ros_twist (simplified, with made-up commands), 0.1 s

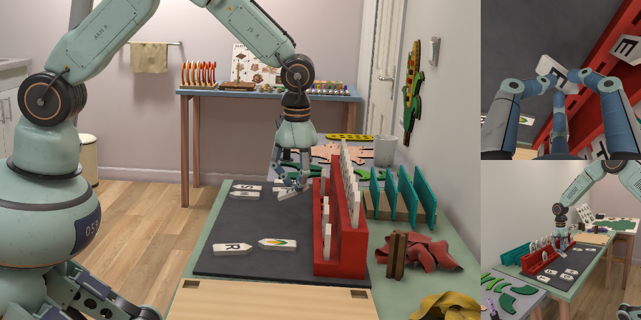R 508 46 822, 3 6 -100, 100 -5 2, 21, tips 0 -14 144, 19 7 146, -20 8 147. Base. Camera 527 -1133 1204, -12 95 -27, 99 13 2

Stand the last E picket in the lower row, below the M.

twist: {linear: {x: 0.032, y: 0.035, z: 0.028}, angular: {x: 0.04, y: -1.29, z: -0.01}}
gripper: {position: 0.007}
thumb: {thumb_x: 0.000, thumb_y: 0.000, thumb_z: 0.000}
index: {index_x: 0.000, index_y: 0.000, index_z: 0.000}
middle: {middle_x: 0.000, middle_y: 0.000, middle_z: 0.000}
cmd_vel: {linear: {x: 0.000, y: 0.000}, angular: {z: 0.00}}
